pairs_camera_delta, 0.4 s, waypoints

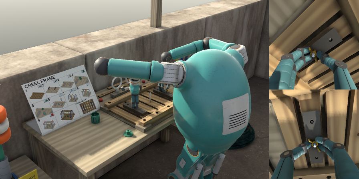R 206 2 2035, 0 90 44, -74 30 -60, 14, tips 0 -16 145, 12 12 147, -12 19 147. L 0 96 1849, 0 90 44, -7 -44 89, 13, tips 0 15 146, 12 -17 148, -12 -13 147. Base. Camera 955, 0 -90 -44

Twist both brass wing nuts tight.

R: position x=+1 y=+0 z=+1 rotation rx=+0.1 ry=+25.3 rz=+12.5 grip=-10 thumb thumb_x=+0 thumb_y=+8 thumb_z=-2 index index_x=+0 index_y=-7 index_z=-2 middle middle_x=+0 middle_y=-3 middle_z=-2 | L: position x=+1 y=+0 z=+0 rotation rx=+0.1 ry=+25.5 rz=+12.4 grip=-13 thumb thumb_x=+0 thumb_y=-36 thumb_z=-22 index index_x=+0 index_y=+32 index_z=-16 middle middle_x=+0 middle_y=+27 middle_z=-15 | base forward=+0 left=+0 turn_left=+0.0
